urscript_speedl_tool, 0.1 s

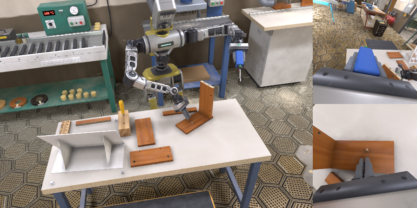R 136 1143 1303, 45 82 -34, -61 0 -79, 5. L 456 789 1396, -13 41 -90, -99 -1 14, 42. Base. Camera 1194, -4 62 79, 100 7 0

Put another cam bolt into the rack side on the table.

speedl(in_tool([0.010, 0.000, 0.007, 0.00, 0.00, 0.00]), a=5) # right
rq_move(255) # right
speedl(in_tool([0.000, 0.000, 0.000, 0.00, 0.00, 0.00]), a=5) # left
rq_move(181) # left
set_base([0.000, 0.000, 0.00])
